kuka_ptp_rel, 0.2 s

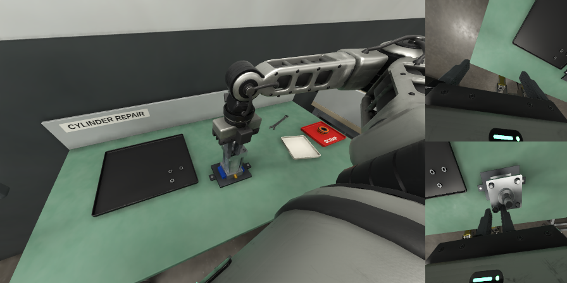R joints 106 70 -105 136 -86 86 -106, 307 -243 158, 0 0 -100, -15 -99 0, 20. L joints -32 133 36 112 123 -75 42, 395 257 253, 0 0 -100, 0 -100 0, 110. Torso joints 452. Base. Head -33 45. Camera 108 -44 477, 59 -39 -71, -54 -84 0

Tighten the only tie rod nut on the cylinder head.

R: PTP_REL {A1 -0.51, A2 0.16, A3 0.57, A4 -0.07, A5 -0.06, A6 0.18, A7 -6.87}
